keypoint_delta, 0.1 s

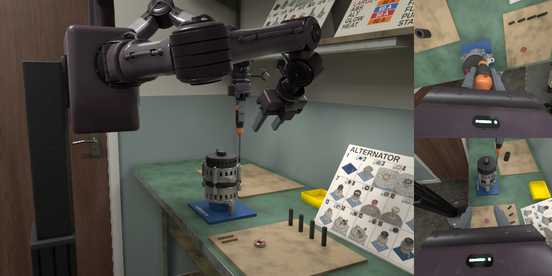R 158 127 927, -29 71 65, 91 0 41, 50. L 117 139 1221, 0 100 0, 10 0 -100, 33. Base. Camera 494, 0 17 99, 100 0 0

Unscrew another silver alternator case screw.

R500500500500501500500501500 L500500500479500513521500488 B500500500
